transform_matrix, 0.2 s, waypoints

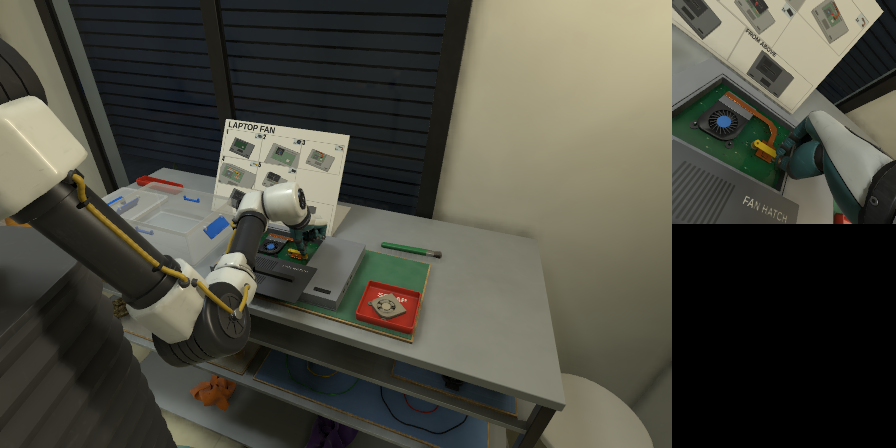R 455 -403 857, 0 0 -100, 95 -31 0, 0, tips 14 39 124, 17 50 125, 7 44 66, -10 42 59, -21 41 53. Base. Camera -274 -514 1406, 84 3 -54, 5 -100 1
matrix: 0.307 0.952 0.000 0.455 0.952 -0.307 0.002 -0.403 0.002 -0.001 -1.000 0.857; gripper: 0.000; thumb: 0.014 0.039 0.124; index: 0.017 0.050 0.125; middle: 0.007 0.044 0.066; ring: -0.010 0.042 0.059; little: -0.021 0.041 0.053
base: 0.000 0.000 0.000

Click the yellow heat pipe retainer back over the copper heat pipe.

matrix: 0.307 0.952 0.000 0.456 0.952 -0.307 0.002 -0.403 0.002 -0.001 -1.000 0.857; gripper: 0.008; thumb: 0.015 0.029 0.124; index: 0.016 0.065 0.126; middle: 0.007 0.043 0.073; ring: -0.010 0.041 0.062; little: -0.022 0.040 0.056
base: 0.000 0.000 0.001
